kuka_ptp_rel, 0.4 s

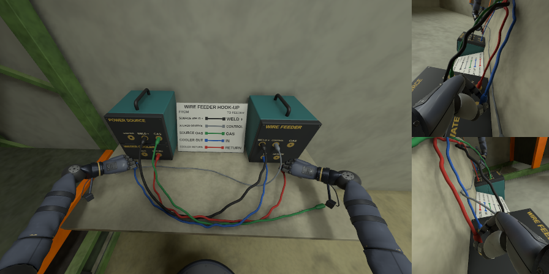R joints 4 40 11 82 101 -67 -116, 534 -386 58, 66 18 -73, 11 94 33, 4, tips 15 34 124, 16 60 125, 7 45 63, -10 42 56, -22 42 51. L joints 9 42 3 80 103 -64 -116, 556 365 57, 65 -19 -73, -7 95 -31, 3, tips 18 -36 124, 15 -62 125, 7 -45 62, -10 -43 56, -22 -42 51. Torso joints 717. Base. Head 0 42. Camera 134 0 636, 74 0 -67, 0 -100 0

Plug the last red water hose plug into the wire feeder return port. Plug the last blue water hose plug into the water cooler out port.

R: PTP_REL {A1 5.55, A2 -1.74, A3 -1.13, A4 -8.79, A5 4.70, A6 -6.10, A7 -5.55}
R: GRIP(0.0)
L: PTP_REL {A1 7.29, A2 -2.70, A3 -1.44, A4 -11.71, A5 5.21, A6 -8.85, A7 -7.80}
L: GRIP(0.0)
